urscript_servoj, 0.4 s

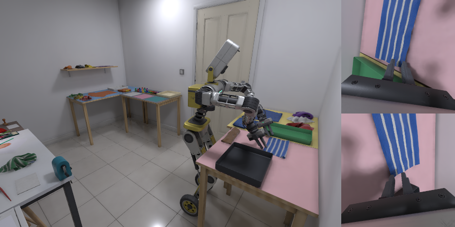R joints 91 8 -130 104 -139 69 37, 458 -46 800, 61 -9 -79, 78 -12 61, 19. L joints 79 56 -114 107 35 -30 -19, 494 197 800, 56 -31 -77, -78 12 -61, 19. Torso joints 399. Base. Camera 428 -1255 1429, -49 80 -34, 86 51 -2
servoj([1.5954, 0.1477, -2.2667, 1.8213, -2.4206, 1.2110, 0.6520]) # right
rq_move(211) # right
servoj([1.3718, 0.9731, -1.9902, 1.8627, 0.6131, -0.5196, -0.3236]) # left
rq_move(212) # left
set_torso([0.399])
set_base([0.000, 0.000, 0.0000])

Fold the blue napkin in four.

servoj([1.6796, 0.2039, -2.1862, 1.8875, -2.1996, 1.1744, 0.5177]) # right
rq_move(186) # right
servoj([1.5350, 0.9532, -2.0383, 1.9606, 0.8787, -0.7431, -0.4093]) # left
rq_move(186) # left
